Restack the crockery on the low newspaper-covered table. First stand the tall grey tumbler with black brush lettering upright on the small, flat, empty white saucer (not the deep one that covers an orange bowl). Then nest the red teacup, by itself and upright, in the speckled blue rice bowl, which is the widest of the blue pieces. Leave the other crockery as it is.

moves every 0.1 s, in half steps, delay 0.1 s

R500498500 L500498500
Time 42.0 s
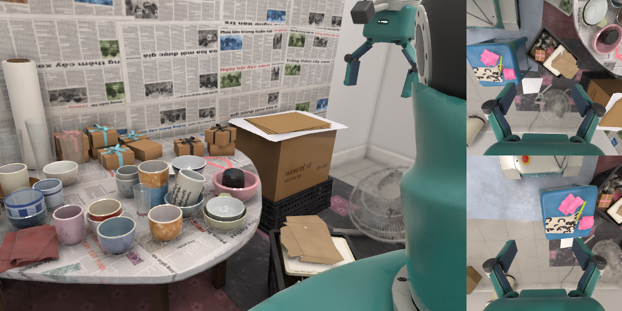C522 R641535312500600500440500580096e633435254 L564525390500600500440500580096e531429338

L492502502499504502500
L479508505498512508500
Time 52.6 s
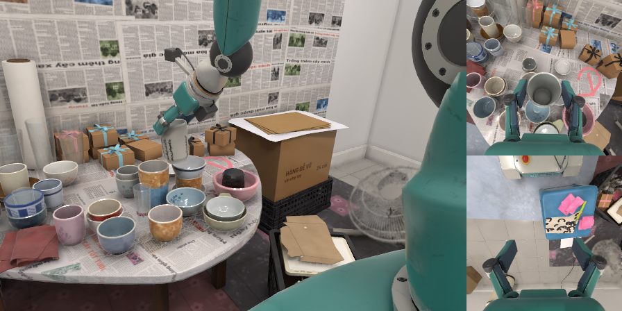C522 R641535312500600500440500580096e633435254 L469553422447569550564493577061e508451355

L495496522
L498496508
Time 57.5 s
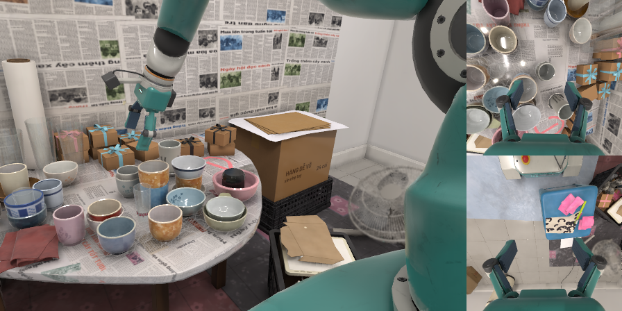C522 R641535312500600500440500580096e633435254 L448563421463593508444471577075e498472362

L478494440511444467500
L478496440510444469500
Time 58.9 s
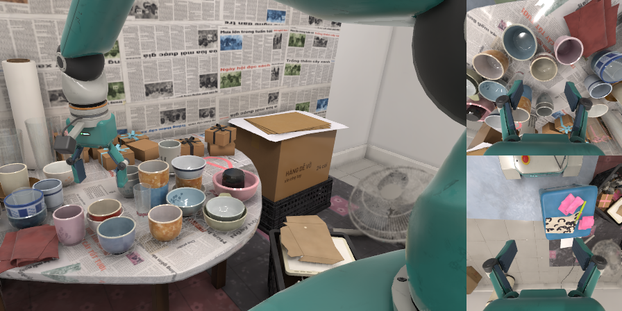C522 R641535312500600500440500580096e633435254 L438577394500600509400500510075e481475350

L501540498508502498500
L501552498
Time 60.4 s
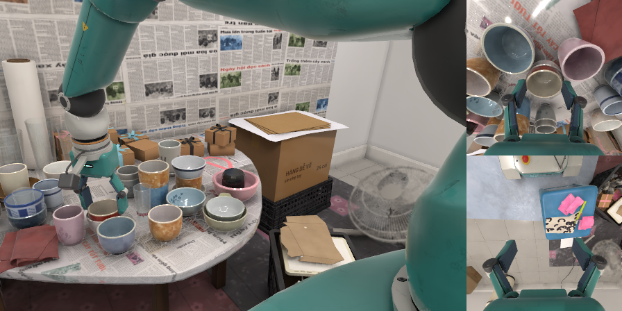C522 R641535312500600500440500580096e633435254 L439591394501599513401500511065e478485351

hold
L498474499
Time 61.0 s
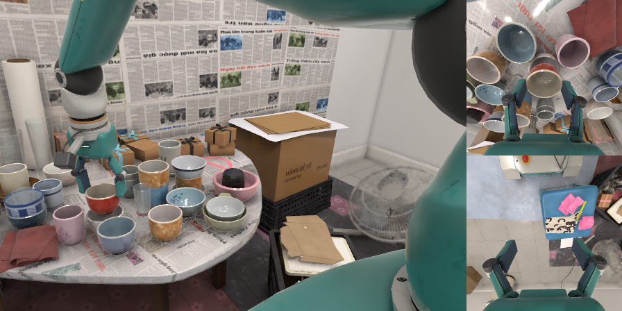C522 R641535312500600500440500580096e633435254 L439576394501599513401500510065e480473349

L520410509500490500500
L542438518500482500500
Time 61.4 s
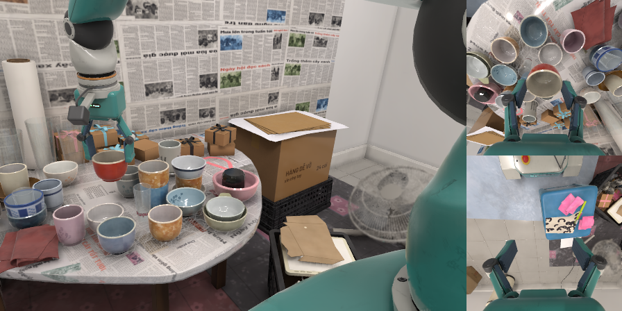C522 R641535312500600500440500580096e633435254 L445563396500599513400500500065e485463348

L579494539500464500500
L582498538501464498500
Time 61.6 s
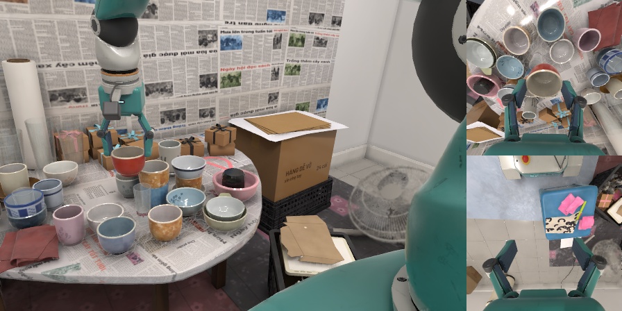C522 R641535312500600500440500580096e633435254 L453562401498599513401499487065e490459350

L580500537501464498500
L578502536501464498500
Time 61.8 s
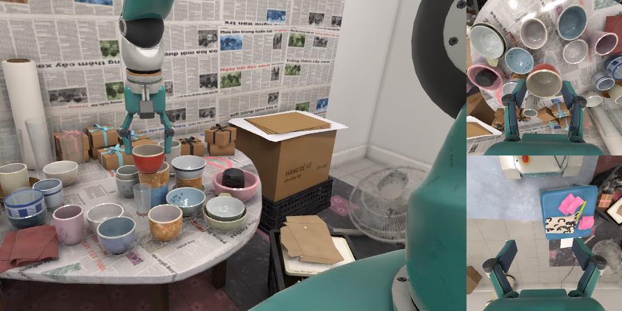C522 R641535312500600500440500580096e633435254 L462562405496599513403500474065e494457352

L575510534500466500500
L559534525500474500500
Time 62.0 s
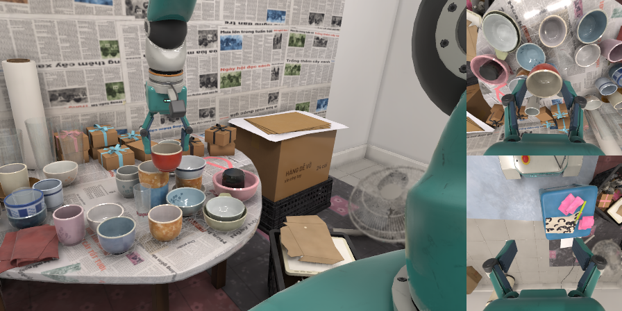C522 R641535312500600500440500580096e633435254 L470562409495599512408500462065e498456354

L538556518501482498500
L518558510501490498500
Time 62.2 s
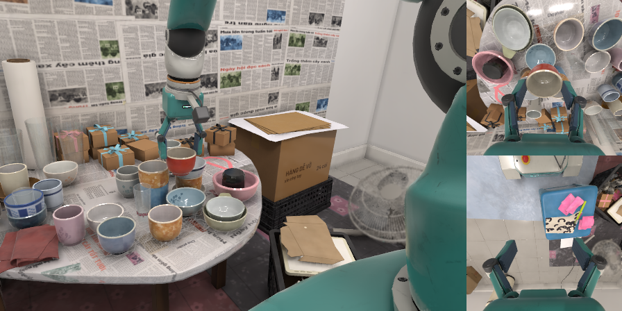C522 R641535312500600500440500580096e633435254 L477569411494599512412500453065e501460358

L505546503
L500524500
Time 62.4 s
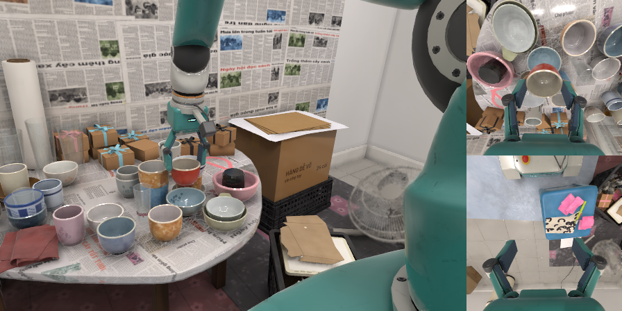C522 R641535312500600500440500580096e633435254 L478575412494599512412500452065e501464360

hold
hold
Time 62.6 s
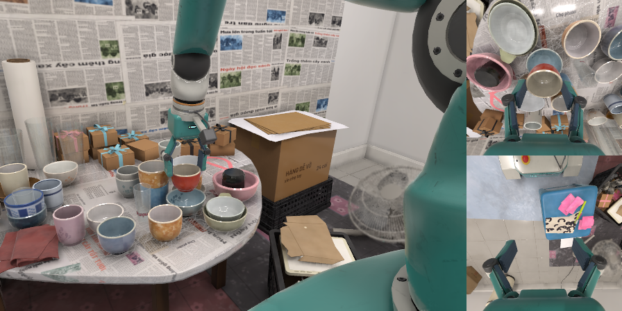C522 R641535312500600500440500580096e633435254 L477576412494599512412500452065e500465360

L501496498
hold
L500500500
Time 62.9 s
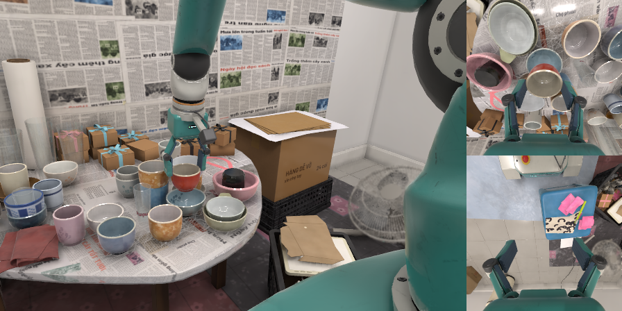C522 R641535312500600500440500580096e633435254 L477576412494599512412500452065e500465360

L500516500
L501534498
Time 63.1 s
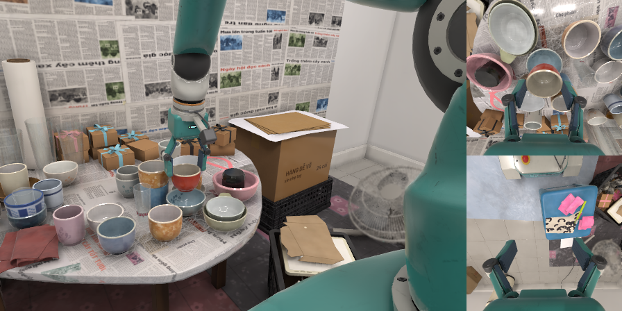C522 R641535312500600500440500580096e633435254 L478576412494599512412500452065e500465360

L502546496
L501546498
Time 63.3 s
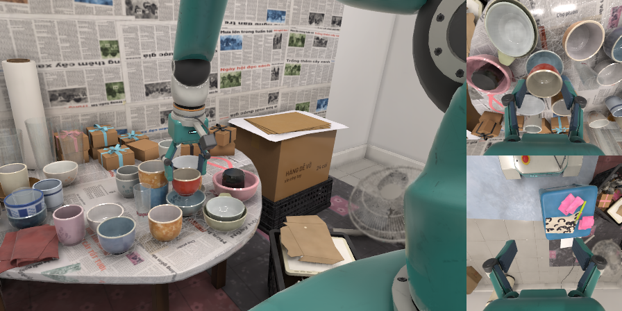C522 R641535312500600500440500580096e633435254 L478580412494599512412500452065e500468361

L499536497
L499524497
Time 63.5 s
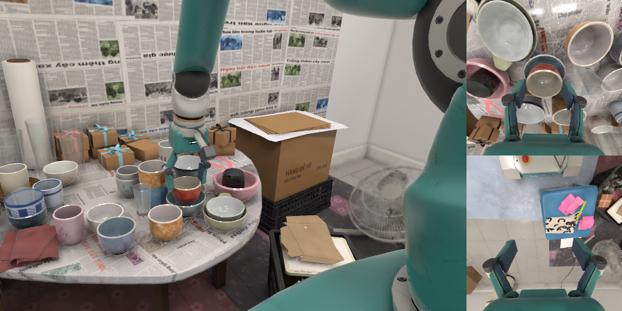C522 R641535312500600500440500580096e633435254 L478585412494599512412500452065e499472363

L500518500
L500516500
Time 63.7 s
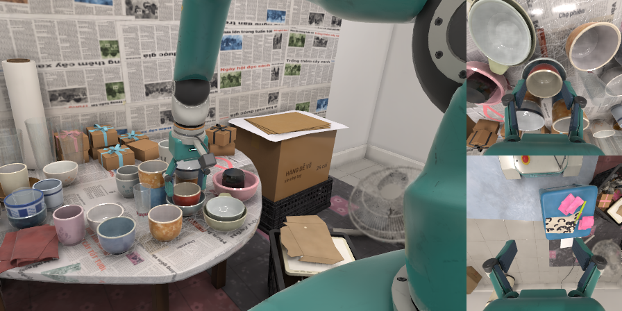C522 R641535312500600500440500580096e633435254 L478588411494599512412500452065e499474363

L500508500
hold
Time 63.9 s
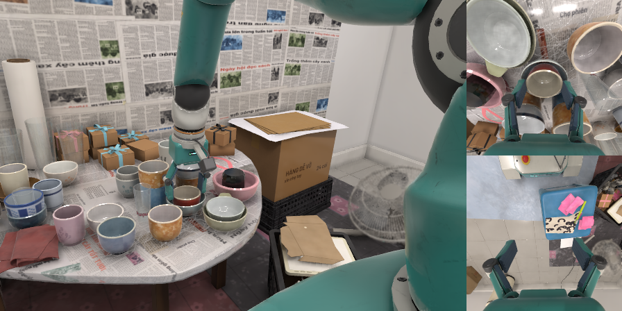C522 R641535312500600500440500580096e633435254 L478590412494599512412500452065e499476364

hold
L501502498499498502511
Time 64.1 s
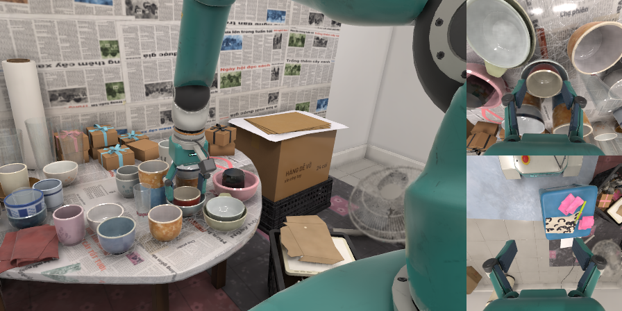C522 R641535312500600500440500580096e633435254 L478590412493599512412500452065e499476364

hold
L500500500498500499500
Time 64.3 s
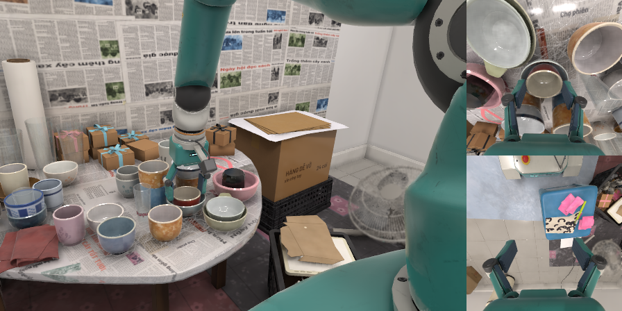C522 R641535312500600500440500580096e633435254 L478591411493599512413499451068e499476364

hold
hold
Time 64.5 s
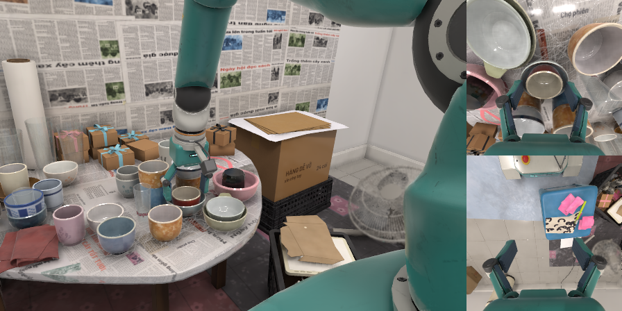C522 R641535312500600500440500580096e633435254 L478591412493599511413500451076e499476364

hold
L500476500
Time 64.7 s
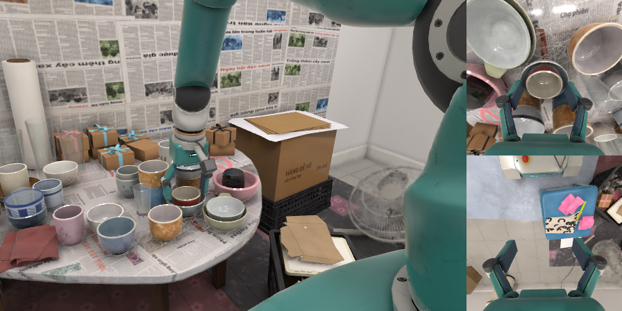C522 R641535312500600500440500580096e633435254 L478591411493599511413500451076e499476364

L500450500
L500426500
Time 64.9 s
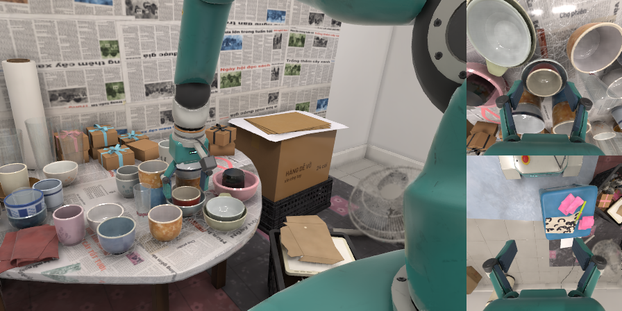C522 R641535312500600500440500580096e633435254 L478588412493599511413500451076e499475364

L502416496
L508410486
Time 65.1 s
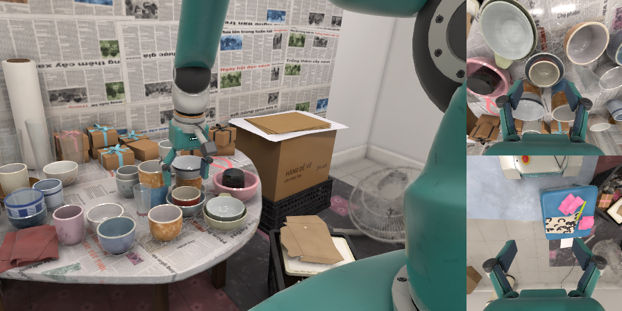C522 R641535312500600500440500580096e633435254 L478580411493599511413500451076e500469362

L514412471500500500500
L522420455
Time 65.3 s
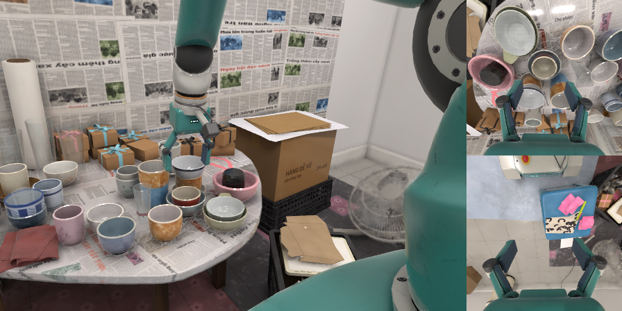C522 R641535312500600500440500580096e633435254 L479568408493599512413500451076e502457357

L527432446
L524448452
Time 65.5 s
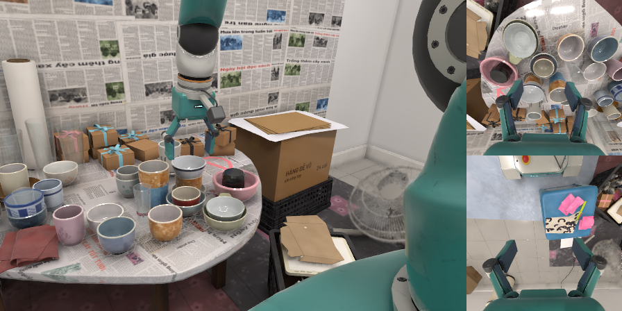C522 R641535312500600500440500580096e633435254 L482562404493599512413500451076e503453354

L516464466
L507482483
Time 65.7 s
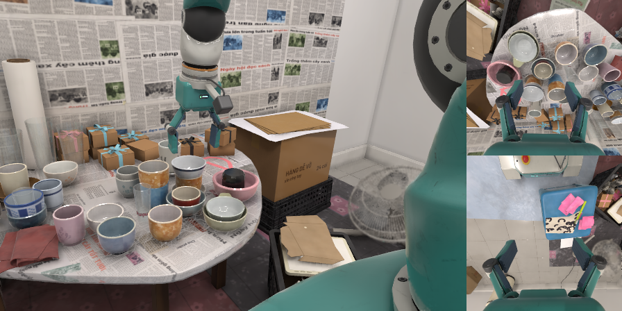C522 R641535312500600500440500580096e633435254 L484557399493599512413500451076e505446350

hold
hold
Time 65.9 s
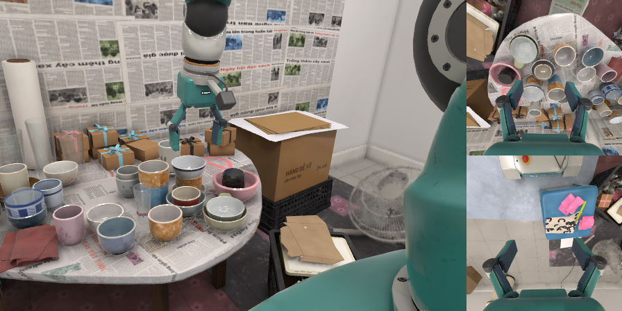C522 R641535312500600500440500580096e633435254 L485556398493599512413500451076e506443348

hold
hold
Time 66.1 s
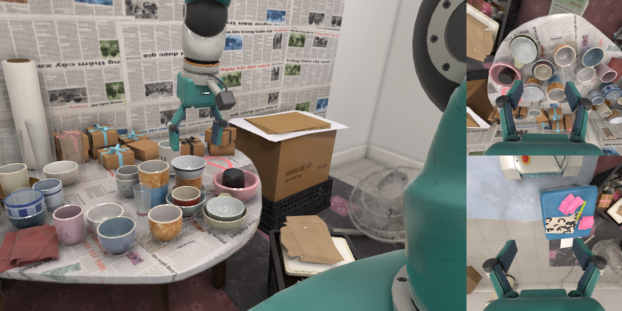C522 R641535312500600500440500580096e633435254 L485556398493599511413500451076e506443348

hold
hold
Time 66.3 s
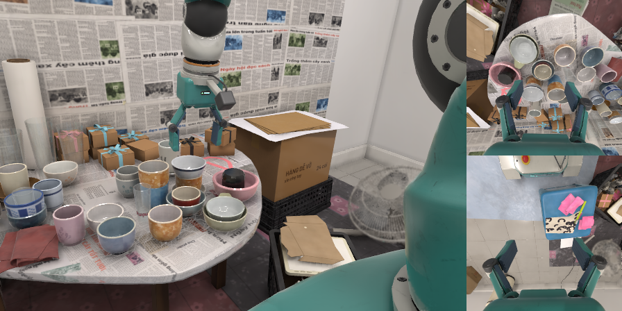C522 R641535312500600500440500580096e633435254 L485556398493599511413500451076e506444348

hold
hold
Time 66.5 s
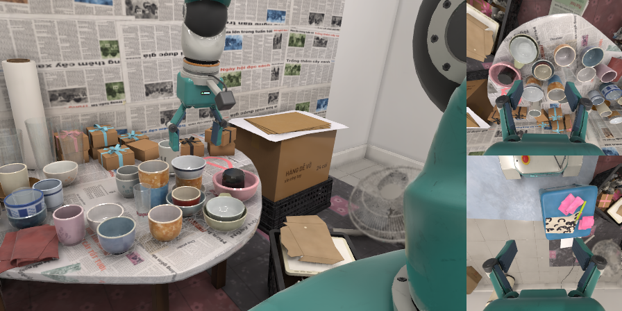C522 R641535312500600500440500580096e633435254 L485556398493599511413500451076e506444348

hold
hold
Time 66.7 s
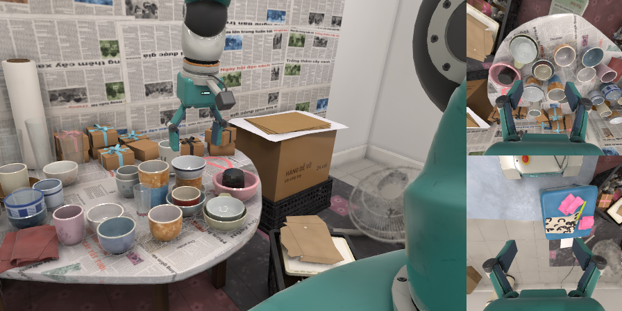C522 R641535312500600500440500580096e633435254 L485556398493599511413500451076e506444348

done
